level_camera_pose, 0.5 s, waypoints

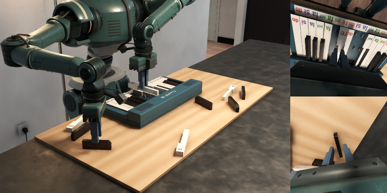R -149 529 934, 0 100 0, -8 0 -100, 30. L -9 499 1272, 0 100 0, 63 0 78, 9. Base. Camera 587, 0 40 92, 100 1 0
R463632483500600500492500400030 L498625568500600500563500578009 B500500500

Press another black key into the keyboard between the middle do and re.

R463635483500600500492500400000 L498630568501600500564499577000 B500499500
